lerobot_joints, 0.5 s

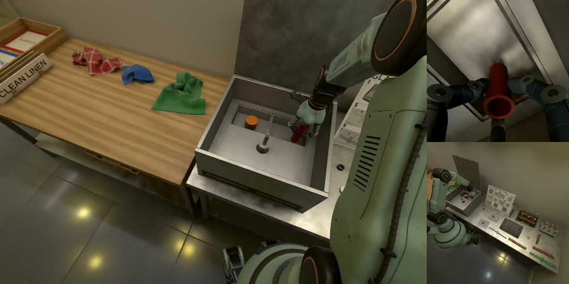R joints 23 34 103 5 36 67, 446 -198 91, 1 0 -100, -8 -100 0, 23, tips 0 -18 145, 17 11 146, -18 10 145. Torso joints 280. Base. Head -8 58. Camera 40 200 736, 52 -7 -85, -14 -99 0
{"j1.pos": 23.1, "j2.pos": 34.5, "j3.pos": 102.9, "j4.pos": 5.5, "j5.pos": 35.5, "j6.pos": 67.4, "grip.pos": 17, "thumb_x.pos": 0.0, "thumb_y.pos": -18.1, "thumb_z.pos": 145.1, "index_x.pos": 17.1, "index_y.pos": 11.1, "index_z.pos": 145.8, "middle_x.pos": -18.0, "middle_y.pos": 10.4, "middle_z.pos": 145.3, "t1.pos": 279.7, "forward.pos": 0.0, "left.pos": 0.0, "turn_left.pos": 0.0, "pan.pos": -8.0, "tilt.pos": 58.0}

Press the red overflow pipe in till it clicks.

{"j1.pos": 23.0, "j2.pos": 35.6, "j3.pos": 102.7, "j4.pos": 5.6, "j5.pos": 34.6, "j6.pos": 67.3, "grip.pos": 16, "thumb_x.pos": 0.0, "thumb_y.pos": 12.1, "thumb_z.pos": 125.9, "index_x.pos": -20.1, "index_y.pos": -12.7, "index_z.pos": 112.8, "middle_x.pos": 19.9, "middle_y.pos": -11.6, "middle_z.pos": 114.3, "t1.pos": 279.7, "forward.pos": -0.2, "left.pos": -0.1, "turn_left.pos": 0.0, "pan.pos": -8.0, "tilt.pos": 58.0}
